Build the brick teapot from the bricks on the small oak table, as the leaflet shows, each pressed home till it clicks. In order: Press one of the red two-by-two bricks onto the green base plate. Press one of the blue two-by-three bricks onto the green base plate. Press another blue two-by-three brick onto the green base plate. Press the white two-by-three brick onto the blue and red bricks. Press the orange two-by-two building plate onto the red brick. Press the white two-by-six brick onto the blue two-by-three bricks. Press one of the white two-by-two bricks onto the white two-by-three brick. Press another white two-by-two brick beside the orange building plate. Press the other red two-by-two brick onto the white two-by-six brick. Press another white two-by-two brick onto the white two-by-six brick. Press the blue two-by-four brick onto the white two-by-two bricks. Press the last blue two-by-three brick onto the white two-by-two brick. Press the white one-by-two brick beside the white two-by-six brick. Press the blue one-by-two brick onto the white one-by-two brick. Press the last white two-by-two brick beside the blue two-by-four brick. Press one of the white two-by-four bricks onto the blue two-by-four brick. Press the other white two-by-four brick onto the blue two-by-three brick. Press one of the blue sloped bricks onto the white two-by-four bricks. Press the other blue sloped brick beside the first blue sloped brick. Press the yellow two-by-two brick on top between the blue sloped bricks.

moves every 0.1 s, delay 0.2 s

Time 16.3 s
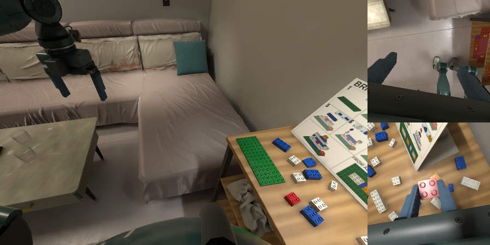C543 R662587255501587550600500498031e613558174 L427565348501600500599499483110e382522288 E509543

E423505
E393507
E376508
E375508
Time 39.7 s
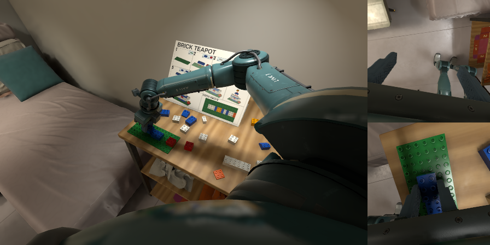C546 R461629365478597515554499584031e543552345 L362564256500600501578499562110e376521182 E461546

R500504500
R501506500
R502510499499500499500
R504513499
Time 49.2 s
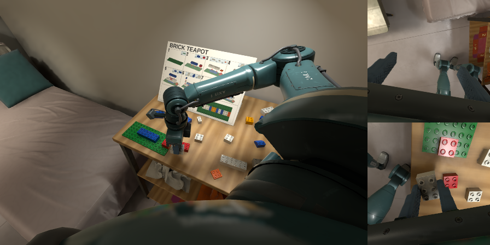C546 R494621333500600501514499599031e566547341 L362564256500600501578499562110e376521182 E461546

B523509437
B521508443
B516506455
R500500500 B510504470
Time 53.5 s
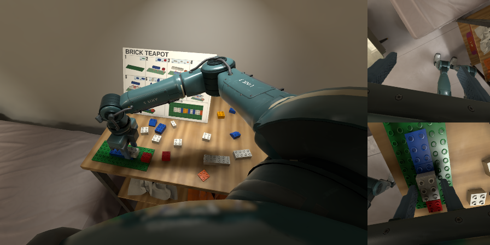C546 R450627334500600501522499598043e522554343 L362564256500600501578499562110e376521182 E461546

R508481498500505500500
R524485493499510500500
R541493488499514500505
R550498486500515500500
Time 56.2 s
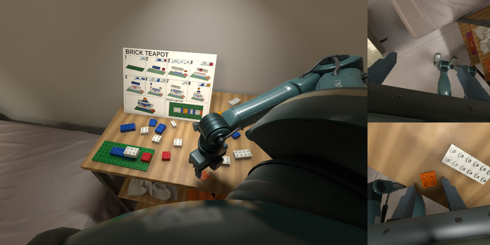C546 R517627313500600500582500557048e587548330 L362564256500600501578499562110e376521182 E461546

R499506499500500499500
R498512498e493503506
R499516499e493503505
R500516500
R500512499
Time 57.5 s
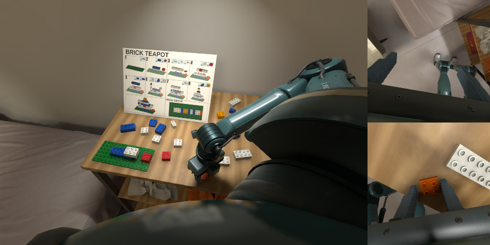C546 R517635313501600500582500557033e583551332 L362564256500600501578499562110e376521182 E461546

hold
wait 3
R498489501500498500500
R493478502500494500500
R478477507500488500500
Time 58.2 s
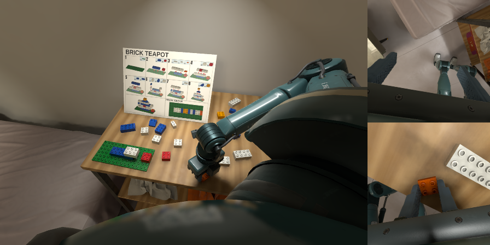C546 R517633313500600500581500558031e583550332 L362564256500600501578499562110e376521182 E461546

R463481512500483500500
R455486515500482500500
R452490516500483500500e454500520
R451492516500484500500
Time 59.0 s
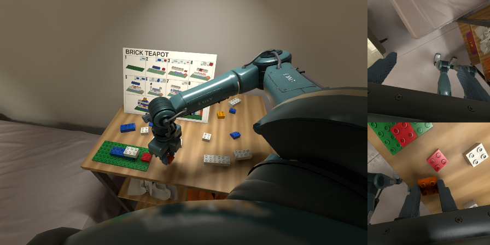C546 R481622325501600500546499589031e551550344 L362564256500600501578499562110e376521182 E461546

R463502511500485500500
R476507508501489500500
R489511504501493501500
R497509501500496501500
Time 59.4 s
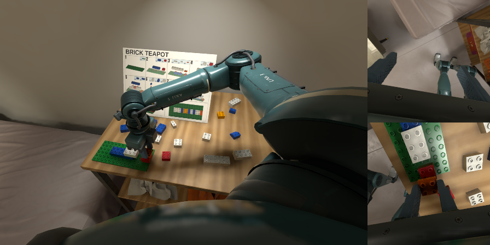C546 R465623330501600500526499597031e536552345 L362564256500600501578499562110e376521182 E461546

hold
hold
hold
hold
hold
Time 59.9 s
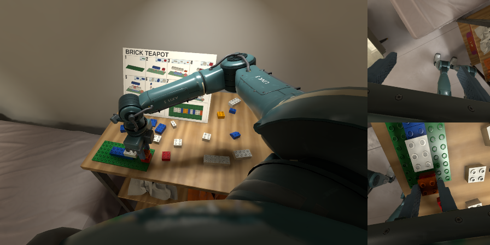C546 R464625331500600500522500598031e535553345 L362564256500600501578499562110e376521182 E461546

R501500500
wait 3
R500503500
R500506500
R500506499
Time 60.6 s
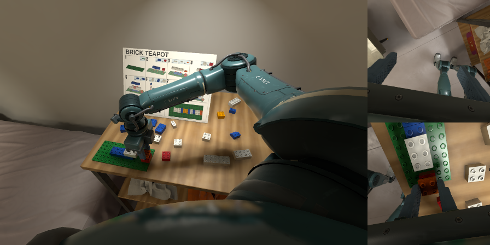C546 R464625331500600500522500597031e536553345 L362564256500600501578499562110e376521182 E461546

R500505500
R500504500
R500504500
R501505500
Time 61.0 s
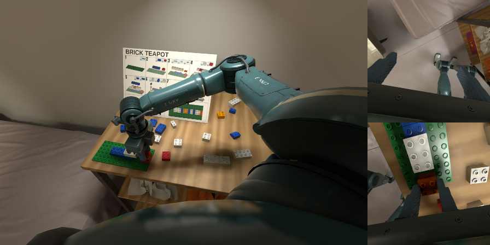C546 R464628331500600500522499597031e535554344 L362564256500600501578499562110e376521182 E461546

R502508499500500499500
R503511499
R503512499499500498500
R503511499
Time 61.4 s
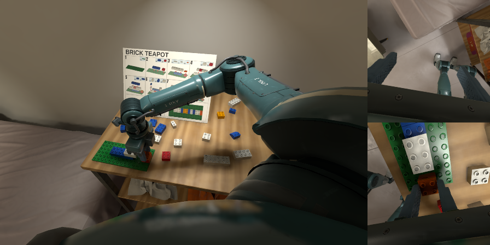C546 R464629331500600501522499598031e535555344 L362564256500600501578499562110e376521182 E461546

hold
hold
R502506499499500500500
R501502500500500500512
R500501500
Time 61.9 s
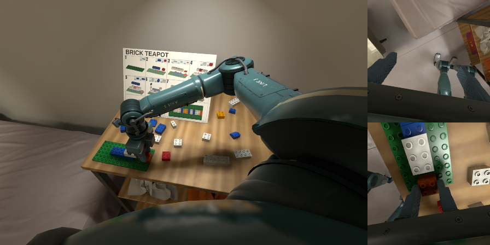C546 R464629331501600501522499598031e535555345 L362564256500600501578499562110e376521182 E461546

hold
hold
R501497500
R503489500500500501500
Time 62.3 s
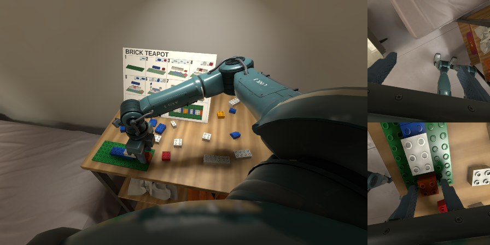C546 R464629331501600501522499598043e535555344 L362564256500600501578499562110e376521182 E461546

R508481500500499502500
R526484499500498504500
R543491499501498505505e551490499
R551496498501498505500e559490494
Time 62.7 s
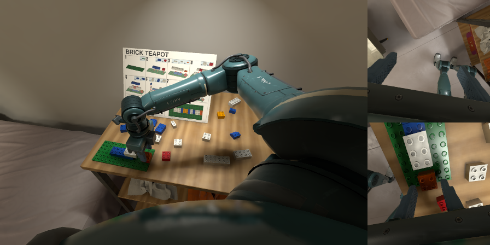C546 R470623330497600501521500598043e543552345 L362564256500600501578499562110e376521182 E461546

R551498498501498505500e561492488
R551500498500498505500e561491482
R552500498500498504500
R552500498501498504500
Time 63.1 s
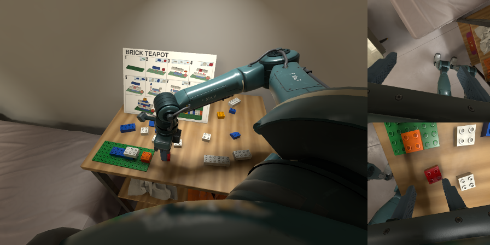C546 R493622329489599502518500598048e570548340 L362564256500600501578499562110e376521182 E461546

R552501497501497504500
R552501498500497504500
R551501499500498505500
R547503498500499505500
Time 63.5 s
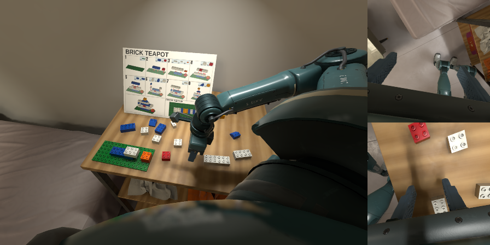C546 R513622328483599503514500599048e595542323 L362564256500600501578499562110e376521182 E461546

R540505498501498504500
R527508500501498503500
R516510500500499502500
R507507500
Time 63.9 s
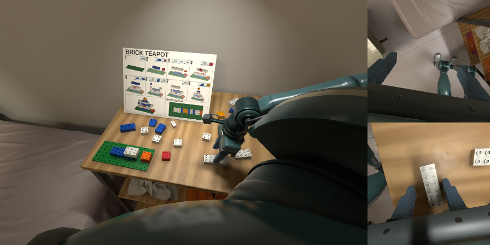C546 R533624327475597503511499599048e608534305 L362564256500600501578499562110e376521182 E461546

hold
R500500500500500500500
hold
R500501500
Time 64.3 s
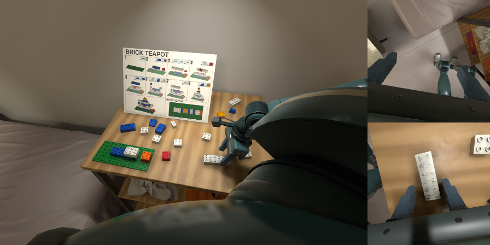C546 R535626327474597503510500599048e609534304 L362564256500600501578499562110e376521182 E461546

R500506500
R501511499499500500500
R501514500
R500515500
R500512500
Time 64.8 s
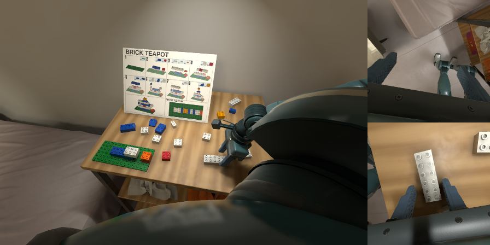C546 R535631327475597502510501599048e608535307 L362564256500600501578499562110e376521182 E461546

R499506500
R500502500
hold
R500500500500500500460
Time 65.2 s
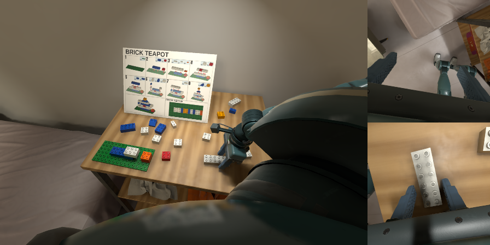C546 R535634327475597502510501599048e606536309 L362564256500600501578499562110e376521182 E461546

R500500500500500500460
R500500500500500500460
R500500500500500500461
hold
hold
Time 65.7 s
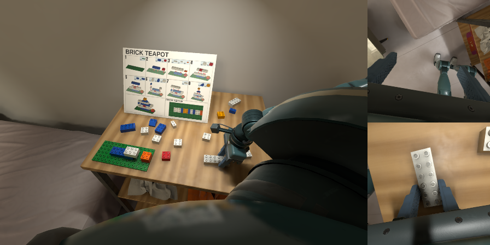C546 R535634327475597502510501599031e606536309 L362564256500600501578499562110e376521182 E461546

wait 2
R498489501
R493479503500501500500
R478478508
R463482512500502500500
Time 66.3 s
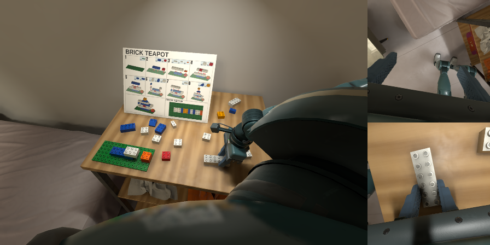C546 R533629327475597502511501599031e607535307 L362564256500600501578499562110e376521182 E461546

R455486514
R452490514500502500500
R451492512
R450493510501501500500e461510536
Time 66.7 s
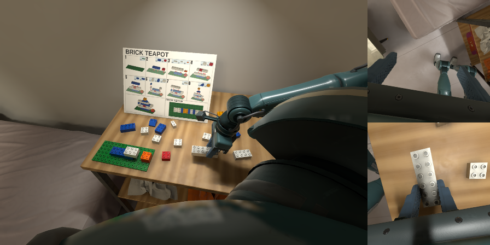C546 R515622333475597503514501599031e597541321 L362564256500600501578499562110e376521182 E461546

R450493509501502501500e455506533
R450494508e454505529
R450496506500501500500e453507525
R450496504500502500500
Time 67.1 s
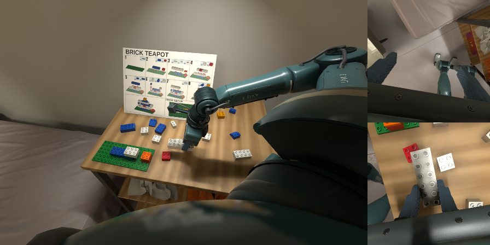C546 R495620337475597504516500599031e578545336 L362564256500600501578499562110e376521182 E461546

R450496503
R449496502500501501500
R449496500500501500500
R449497499500502500500
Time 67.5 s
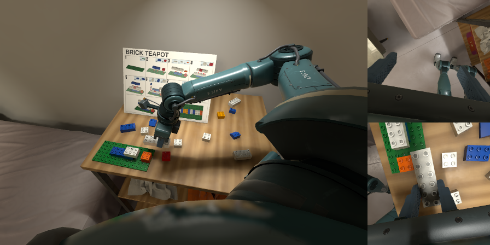C546 R473618339475597504518500598031e556548344 L362564256500600501578499562110e376521182 E461546

R450498498
R451498496501502501500
R455500495
R462502495
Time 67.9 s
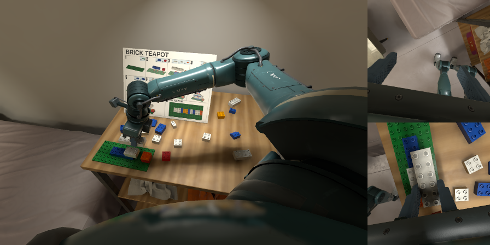C546 R450617339475597505520500598031e534550345 L362564256500600501578499562110e376521182 E461546

R476507496500501500500
R489510498e487502497
R496508499500501501500
hold
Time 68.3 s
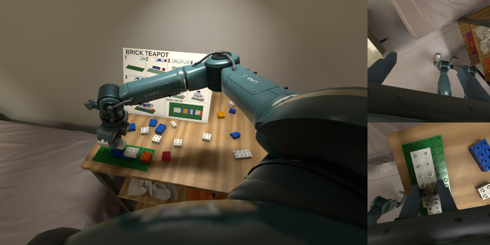C546 R436619337475597506522500598031e522552343 L362564256500600501578499562110e376521182 E461546

hold
hold
R502502501
R502505501500499499500
R502509500
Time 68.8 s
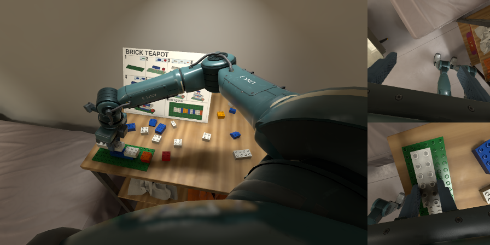C546 R436620337474597506522500597031e522552343 L362564256500600501578499562110e376521182 E461546

R501511499
R501510500
R501507500
R501505500
